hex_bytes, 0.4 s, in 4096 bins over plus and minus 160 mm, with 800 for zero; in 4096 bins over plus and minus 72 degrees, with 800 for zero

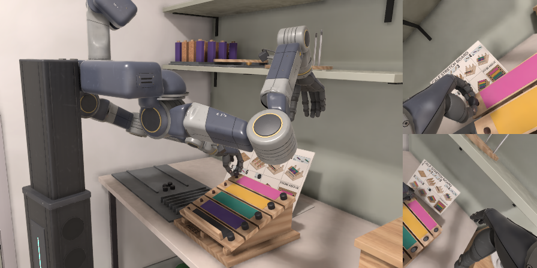R 296 151 980, 0 100 0, 66 0 75, 96, tips 15 -12 123, 21 106 124, 4 106 125, -13 107 122, -28 104 102. L 141 424 1270, 28 94 20, -77 34 -53, 17, tips 15 -31 124, 23 -63 125, 6 -62 125, -10 -42 56, -22 -42 51. Base. Camera 604, 0 21 98, 100 -2 0

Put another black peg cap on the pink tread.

80080080080080080000080080080080080080080080080080080080080080080080580789A800800800FBF800800800800800800800800800800800800800800800800800800
